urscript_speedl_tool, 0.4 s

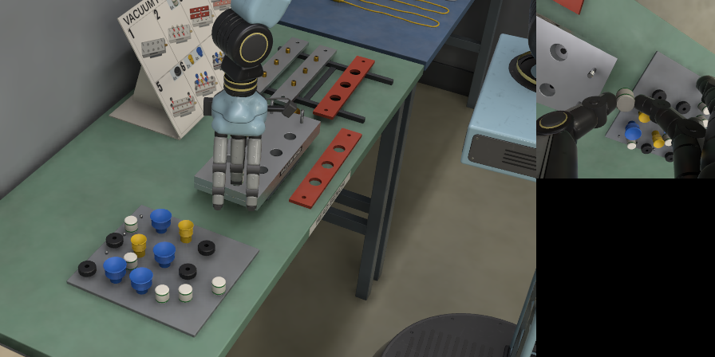R -7 1007 1300, 0 100 -4, -2 -4 -100, 19, tips 0 -23 175, 30 94 176, 0 20 178, -30 97 176. Base. Camera 1144, 3 62 78, 100 -5 0

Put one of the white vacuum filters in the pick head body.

speedl(in_tool([0.009, -0.248, -0.009, 0.01, -0.01, 0.03]), a=5)
rq_move(247)
set_thumb([0.000, 0.000, 0.000])
set_index([0.000, 0.000, 0.000])
set_middle([0.000, 0.000, 0.000])
set_ring([0.000, 0.000, 0.000])
set_base([0.000, 0.000, 0.000])
